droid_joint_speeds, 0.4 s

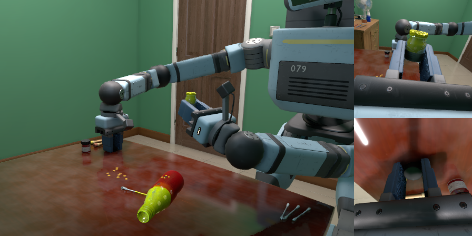R joints 66 51 -70 78 -105 88 -66, 681 -449 15, 0 0 -100, 100 0 0, 27. L joints 51 -8 -27 53 -57 70 -84, 710 -121 191, -16 -93 34, -99 17 0, 26. Torso joints 150. Camera 1269 302 326, -75 -62 -22, -64 77 3

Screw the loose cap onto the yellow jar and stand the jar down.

[0.10, 0.02, 0.01, 0.07, 0.05, 0.12, -0.23, 0.99, 0.00, 0.00, 0.00, 0.00, 0.00, 0.00, 0.00, 0.78, 0.000]
